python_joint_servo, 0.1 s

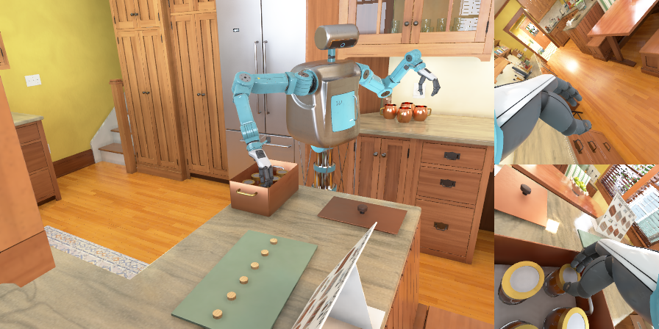R joints 71 114 -107 91 117 -18 -24, 234 -674 121, 0 0 -100, 95 -31 0, 33, tips 15 22 124, 24 70 125, 6 70 124. L joints -8 61 50 128 69 -102 20, 326 474 322, 0 0 -100, -99 -15 0, 44, tips 15 -18 124, 24 -76 125, 6 -76 126. Torso joints 457. Base. Camera 1279 -1594 735, -73 58 -36, 64 77 -5
right.servo_j([1.239, 1.990, -1.861, 1.595, 2.041, -0.316, -0.412])
right.gripper.move(0.033)
right.move_thumb(0.015, 0.022, 0.124)
right.move_index(0.024, 0.070, 0.125)
right.move_middle(0.006, 0.070, 0.124)
left.servo_j([-0.138, 1.059, 0.870, 2.233, 1.201, -1.789, 0.348])
left.gripper.move(0.044)
left.move_thumb(0.015, -0.018, 0.124)
left.move_index(0.024, -0.076, 0.125)
left.move_middle(0.006, -0.076, 0.126)
torso.move(0.457)
base.move(0.000, 0.000, 0.000)

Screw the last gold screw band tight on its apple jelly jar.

right.servo_j([1.157, 1.957, -1.848, 1.587, 2.007, -0.247, -0.305])
right.move_thumb(0.015, 0.023, 0.125)
right.move_index(0.024, 0.071, 0.125)
right.move_middle(0.006, 0.071, 0.126)
left.servo_j([-0.134, 1.067, 0.860, 2.238, 1.201, -1.787, 0.361])
left.move_thumb(0.015, -0.017, 0.124)
